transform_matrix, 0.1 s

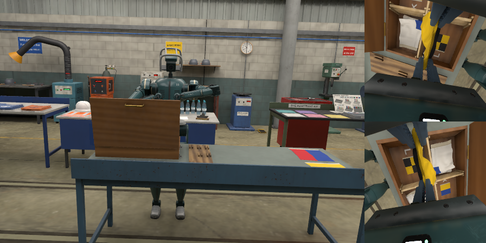R 362 -45 211, 25 14 -96, 97 1 25, 4. L 365 47 214, 26 -14 -95, -96 0 -27, 11. Base. Camera 2500 121 663, -98 0 -20, -1 100 3
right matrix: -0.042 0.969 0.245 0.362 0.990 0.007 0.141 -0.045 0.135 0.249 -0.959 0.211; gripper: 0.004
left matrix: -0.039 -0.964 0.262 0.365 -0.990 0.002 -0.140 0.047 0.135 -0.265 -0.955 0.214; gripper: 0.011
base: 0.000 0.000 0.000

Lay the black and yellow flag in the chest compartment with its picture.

right matrix: -0.042 0.967 0.250 0.362 0.990 0.006 0.143 -0.046 0.137 0.253 -0.958 0.209
left matrix: -0.040 -0.963 0.266 0.366 -0.990 0.002 -0.138 0.047 0.132 -0.269 -0.954 0.212; gripper: 0.008
